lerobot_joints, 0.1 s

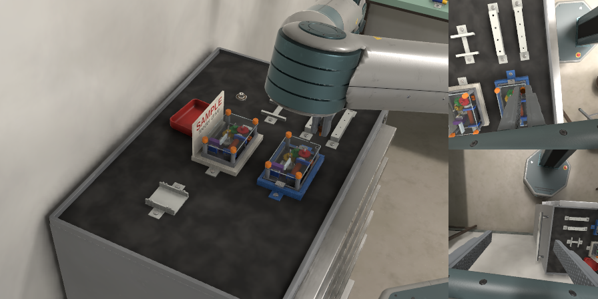R joints -42 137 78 106 -50 101 -116, 470 -223 417, 0 0 -100, 0 100 0, 128. L joints 111 50 -115 134 -86 74 -4, 442 234 93, 0 -1 -100, -100 -9 0, 10. Torso joints 790. Base. Camera 121 1153 858, 38 -65 -66, -85 -53 3
{"right_j1.pos": -41.5, "right_j2.pos": 137.3, "right_j3.pos": 77.8, "right_j4.pos": 106.3, "right_j5.pos": -50.3, "right_j6.pos": 100.7, "right_j7.pos": -116.4, "right_grip.pos": 100, "left_j1.pos": 111.3, "left_j2.pos": 50.1, "left_j3.pos": -115.2, "left_j4.pos": 134.2, "left_j5.pos": -86.5, "left_j6.pos": 74.3, "left_j7.pos": -4.4, "left_grip.pos": 8, "t1.pos": 790.2, "forward.pos": 0.0, "left.pos": 0.0, "turn_left.pos": 0.0}

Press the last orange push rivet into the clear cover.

{"right_j1.pos": -41.5, "right_j2.pos": 137.3, "right_j3.pos": 77.8, "right_j4.pos": 106.3, "right_j5.pos": -50.3, "right_j6.pos": 100.7, "right_j7.pos": -116.5, "right_grip.pos": 100, "left_j1.pos": 109.7, "left_j2.pos": 50.8, "left_j3.pos": -116.3, "left_j4.pos": 134.4, "left_j5.pos": -88.8, "left_j6.pos": 73.8, "left_j7.pos": -4.4, "left_grip.pos": 0, "t1.pos": 790.2, "forward.pos": 0.0, "left.pos": 0.0, "turn_left.pos": 0.0}
